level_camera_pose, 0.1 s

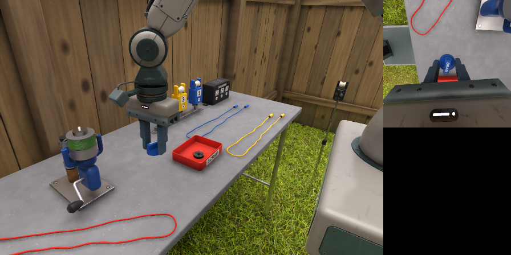R -81 293 482, -1 100 0, -87 -1 50, 34. Camera 1181, 1 45 89, 100 -2 0
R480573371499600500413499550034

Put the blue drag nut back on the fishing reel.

R472560369500600500413500550024
